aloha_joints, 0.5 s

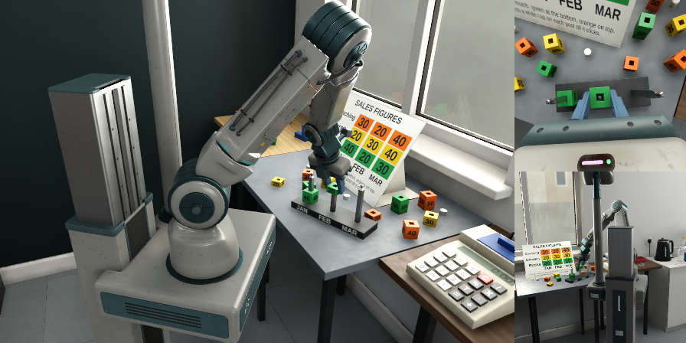R joints -15 37 54 128 -89 27 -102, 303 417 866, 20 37 -91, 87 -49 -1, 35. Torso joints 482. Base. Camera 342 -651 1414, -22 87 -43, 97 25 0
[-0.256, 0.650, 0.943, 2.228, -1.560, 0.464, -1.779, 0.32, 0.482, 0.000, 0.000, 0.000]

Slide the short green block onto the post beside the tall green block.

[-0.309, 0.816, 0.872, 2.233, -1.903, 0.527, -1.511, 0.23, 0.482, 0.000, 0.000, 0.000]
